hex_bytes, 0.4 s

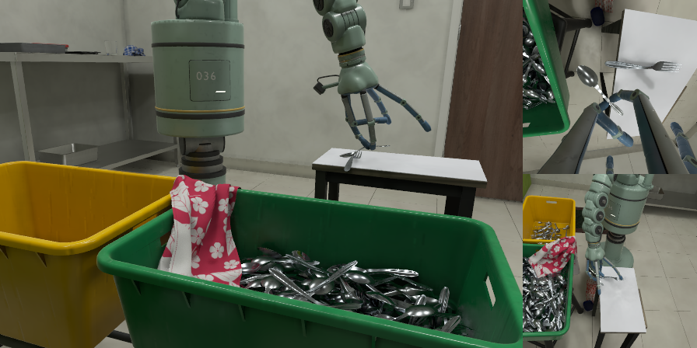R 266 185 958, 30 95 6, 91 -30 29, 182, tips 0 50 141, 8 -3 193, 76 104 177, -76 104 177, -7 -2 192. Camera 853, 0 26 96, 100 -1 0

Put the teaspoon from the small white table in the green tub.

4ED4526F882E6D7B3B000800800800800800800800800800800800800800800800
